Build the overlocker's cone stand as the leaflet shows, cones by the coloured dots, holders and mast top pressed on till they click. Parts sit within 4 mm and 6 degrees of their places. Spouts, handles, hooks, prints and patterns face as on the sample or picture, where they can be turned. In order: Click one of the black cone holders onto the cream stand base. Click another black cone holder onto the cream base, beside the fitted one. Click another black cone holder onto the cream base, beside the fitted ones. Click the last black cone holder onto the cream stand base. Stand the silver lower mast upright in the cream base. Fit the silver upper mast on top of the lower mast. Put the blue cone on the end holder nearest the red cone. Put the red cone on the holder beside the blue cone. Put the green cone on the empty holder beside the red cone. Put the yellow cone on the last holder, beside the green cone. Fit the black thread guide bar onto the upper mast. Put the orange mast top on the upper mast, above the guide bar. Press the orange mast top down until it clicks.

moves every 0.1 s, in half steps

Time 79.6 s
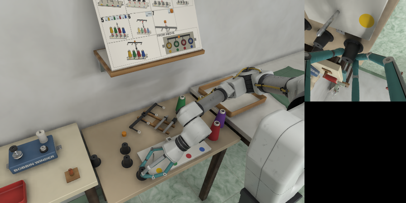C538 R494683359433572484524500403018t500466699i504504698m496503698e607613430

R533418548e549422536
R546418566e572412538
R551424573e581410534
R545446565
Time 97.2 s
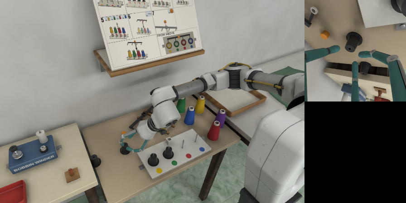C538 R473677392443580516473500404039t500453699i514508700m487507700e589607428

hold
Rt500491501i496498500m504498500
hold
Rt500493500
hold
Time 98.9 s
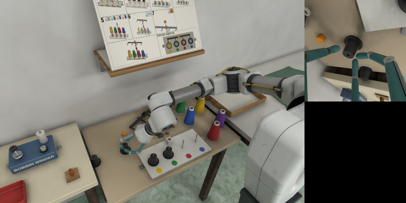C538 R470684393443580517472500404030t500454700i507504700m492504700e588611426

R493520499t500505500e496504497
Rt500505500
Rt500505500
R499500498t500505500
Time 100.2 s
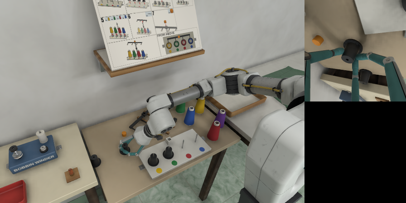C538 R469687393443580517472500404019t500465699i505504699m495503699e587611425

R511466499501498502500
R526456498501494502500
R561452501500488500500
R594454505500482500500e593460543
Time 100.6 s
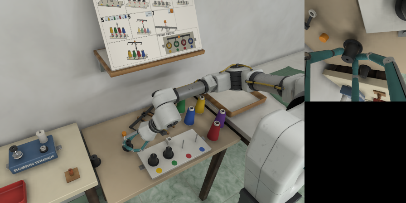C538 R476680394441580514476500403019t500465699i505504699m495503699e591608428

R622458507500478500500e621454547
R635462507500474500500t500510498i489492495m509493496e639450543
R639462507500470500500t500512498i487491494m511492495e650446533
R640460509500468500500t500513497i486490493m513491494e656438521
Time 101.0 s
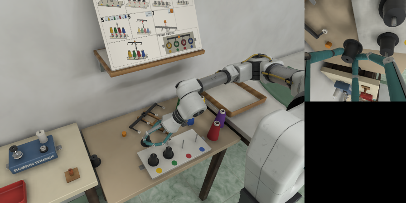C538 R499673395439579505492500400019t500465699i504504699m495503699e614600436

R639460510500468500500t500514497i485490492e661432510
R640464509499468498500e663430496
R639466507501468497500i485490493m513490494e663434482
R636468504501468497500e660440468
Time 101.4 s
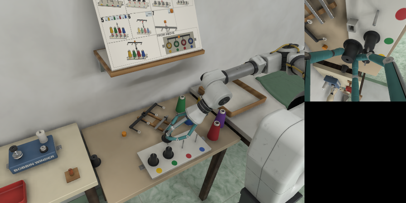C538 R520668397440580495509501400018t500465699i504504698m495503699e642589437

R618476500501472497500e639454461
R595486498499478498500e614468460
R560500495499486498500
R533510495499492498500t500509499i491493496m508493496
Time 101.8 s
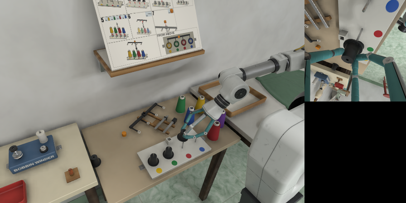C538 R539665397442580487522501403018t500465699i504504698m495503699e662582431

hold
R503506496
hold
hold
hold
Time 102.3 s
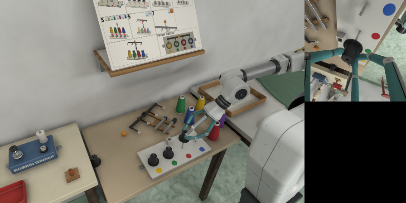C538 R540667397442580486524500403019t500465699i504504699m495502699e664583430

R498500496504500498500
R496504497505498497500
R496508496505498497500
R496510497
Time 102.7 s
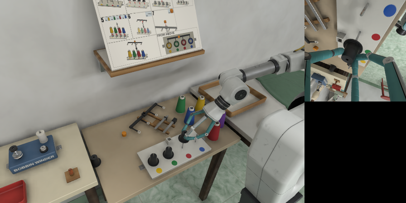C538 R540667397443581487524502403019t500465699i504504699m495502699e662583431

R498512496504500498500
R500514496
R500522496
R500528496
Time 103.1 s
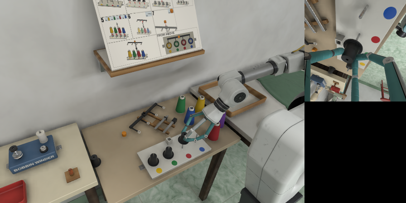C538 R540670397444582488525503403019t500465699i504504699m495502699e661584431

R499532498
R499532498
R499530498
R498522496e497506499
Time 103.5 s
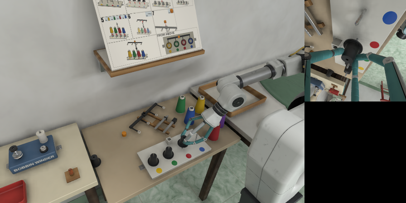C538 R540676397444582488525503403019t500465699i504504699m495502699e660587431

R498514496
hold
Rt500510498i490492495
R499502498499500498500t500512497i488491494m510492495
